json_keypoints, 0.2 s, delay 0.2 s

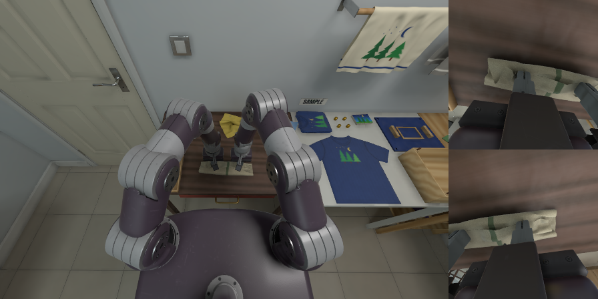R 434 -77 812, -1 0 -100, -2 -100 0, 2. L 440 52 812, 1 0 -100, -2 -100 0, 2. Base. Head 0 57. Camera 12 0 1616, 54 0 -84, 0 -100 0
{"right": {"points": [434.6, -77.6, 931.6, 434.2, -66.6, 811.6, 433.8, -88.3, 811.6]}, "left": {"points": [438.7, 51.9, 932.0, 439.4, 40.8, 812.0, 439.8, 62.4, 812.0]}, "base": [0.0, 0.0, 0.000], "head": [0.002, 1.001]}

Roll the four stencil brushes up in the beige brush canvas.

{"right": {"points": [454.2, -78.0, 931.1, 454.0, -67.0, 811.1, 453.5, -88.6, 811.1]}, "left": {"points": [458.2, 51.7, 931.2, 459.2, 41.4, 811.2, 459.5, 61.4, 811.1]}, "base": [0.0, 0.1, 0.000]}
